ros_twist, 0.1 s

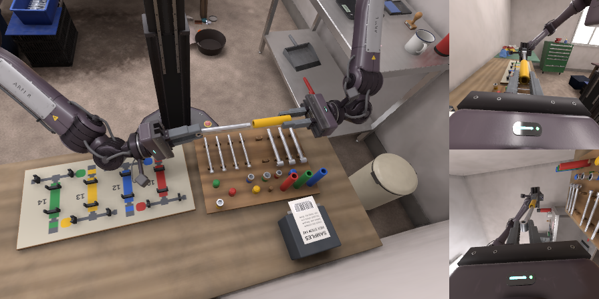R 437 15 1013, 0 98 20, 0 20 -98, 17. L 438 246 1013, 0 -100 0, -100 0 0, 21. Base. Camera 754 -50 1522, -44 21 -87, 23 97 11

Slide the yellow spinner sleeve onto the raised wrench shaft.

right_twist: {linear: {x: 0.000, y: 0.000, z: 0.000}, angular: {x: 0.00, y: 0.00, z: 0.00}}
right_gripper: {position: 0.000}
left_twist: {linear: {x: -0.007, y: -0.050, z: -0.022}, angular: {x: -0.11, y: 0.01, z: 0.00}}
left_gripper: {position: 0.000}
cmd_vel: {linear: {x: 0.000, y: 0.000}, angular: {z: 0.00}}
